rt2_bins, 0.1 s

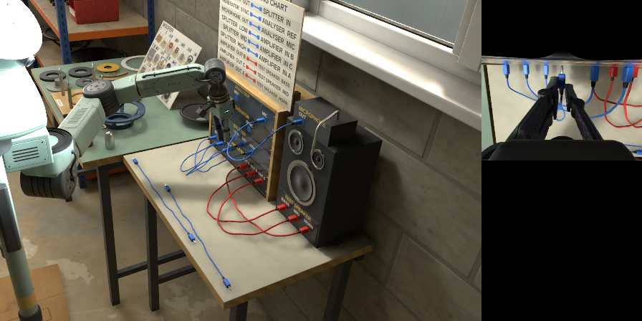R 830 152 140, 21 0 -98, 1 -100 0, 11. Base. Camera 69 -1115 954, 47 71 -52, 86 -51 7

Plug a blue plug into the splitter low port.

0 131 128 128 128 128 128 255 128 128 128
